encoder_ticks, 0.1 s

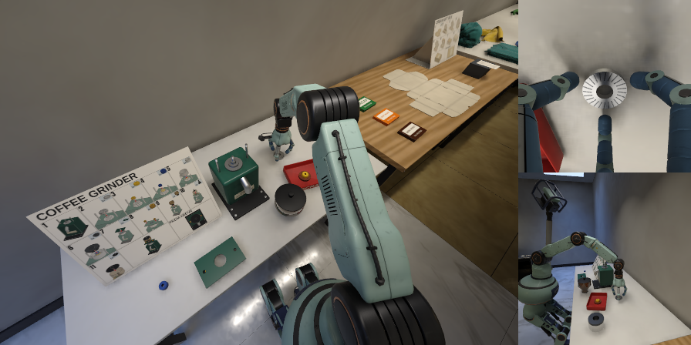R joints 13 50 68 3 52 25, 587 -142 774, 0 0 -100, 78 -63 0, 64, tips 0 -40 146, 34 20 146, -35 20 146. Torso joints 213. Base. Head -22 53. Camera 44 182 1452, 55 -22 -80, -37 -93 0
2194,2622,2820,2078,2637,2332,64,0,-40,146,34,20,146,-35,20,146,213,0,0,2048,1798,2655

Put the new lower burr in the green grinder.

2193,2632,2820,2078,2625,2332,64,0,-40,146,34,20,146,-35,21,146,213,0,0,2048,1798,2655
